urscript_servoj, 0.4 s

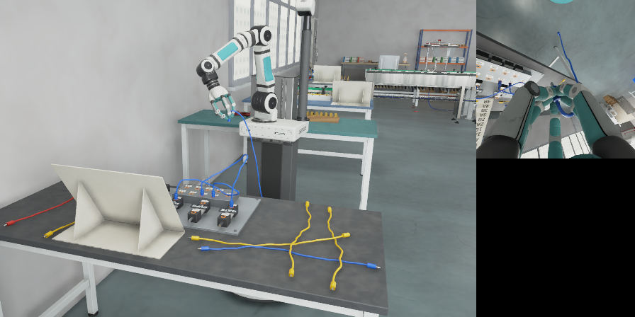R joints 21 1 117 31 74 -117, 467 -26 1147, 5 51 -86, 10 85 51, 11, tips 0 -10 144, 11 -4 146, 10 11 145, -10 11 145, -11 -4 146. Torso joints 698. Base. Camera 2144 795 1499, -87 -40 -29, -42 91 1
servoj([0.3751, 0.0180, 2.0373, 0.5424, 1.2873, -2.0401])
rq_move(237)
set_thumb([0.000, -0.010, 0.144])
set_index([0.011, -0.004, 0.146])
set_middle([0.010, 0.011, 0.145])
set_ring([-0.010, 0.011, 0.145])
set_little([-0.011, -0.004, 0.146])
set_torso([0.698])
set_base([0.000, 0.000, 0.0000])

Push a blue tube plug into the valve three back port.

servoj([0.4351, 0.3480, 1.9751, 0.5803, 1.0811, -2.2451])
rq_move(235)
set_thumb([0.000, 0.008, 0.130])
set_index([-0.020, 0.007, 0.119])
set_middle([-0.010, -0.015, 0.120])
set_ring([0.010, -0.013, 0.121])
set_little([0.021, 0.007, 0.119])
set_base([0.000, 0.000, -0.0001])
